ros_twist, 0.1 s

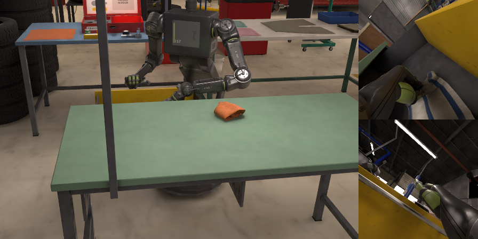R 335 -205 751, 82 48 -30, 26 16 95, 0, tips 65 95 80, 23 80 105, 5 84 111, -13 78 106, -36 112 97. L 435 -13 644, 8 -16 -98, -50 85 -18, 0, tips 17 -37 125, 22 -52 126, 3 -51 125, -12 -47 121, -28 -49 109. Base. Camera 2133 746 1529, -84 -32 -43, -36 93 1

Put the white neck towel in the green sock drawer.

right_twist: {linear: {x: 0.001, y: -0.003, z: -0.001}, angular: {x: 0.00, y: 0.00, z: 0.00}}
right_gripper: {position: 0.000}
right_thumb: {thumb_x: 0.000, thumb_y: 0.000, thumb_z: 0.000}
right_index: {index_x: 0.000, index_y: 0.000, index_z: 0.000}
right_middle: {middle_x: 0.000, middle_y: 0.000, middle_z: 0.000}
right_ring: {ring_x: 0.000, ring_y: 0.000, ring_z: 0.000}
right_little: {little_x: 0.000, little_y: 0.000, little_z: 0.000}
left_twist: {linear: {x: -0.008, y: 0.010, z: -0.040}, angular: {x: 0.39, y: 0.27, z: 0.00}}
left_gripper: {position: 0.000}
left_thumb: {thumb_x: 0.000, thumb_y: 0.000, thumb_z: 0.000}
left_index: {index_x: 0.000, index_y: 0.000, index_z: 0.000}
left_middle: {middle_x: 0.000, middle_y: 0.000, middle_z: 0.000}
left_ring: {ring_x: 0.000, ring_y: 0.000, ring_z: 0.000}
left_little: {little_x: 0.000, little_y: 0.000, little_z: 0.000}
cmd_vel: {linear: {x: 0.000, y: 0.000}, angular: {z: 0.00}}
